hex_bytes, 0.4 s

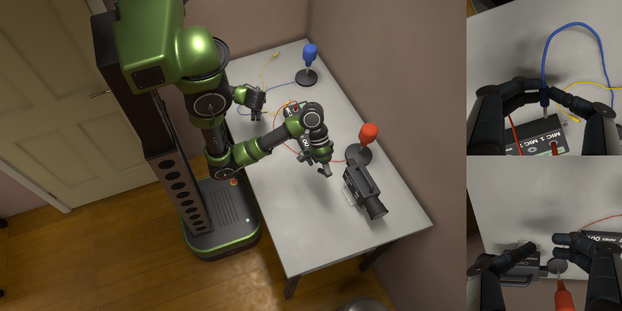R 204 1065 576, 0 100 0, -46 0 89, 22, tips 0 -20 130, 12 19 130, -12 19 130. L -4 1214 951, -3 99 11, 9 -10 99, 7, tips 0 13 128, 12 -11 130, -12 -12 131. Base. Camera 2134, -8 85 52, 100 9 0

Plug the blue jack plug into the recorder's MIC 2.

800800800800800800D458008008008008008008008008007FB82E6AB626893B0AFFF800800800800800800800800800800800800
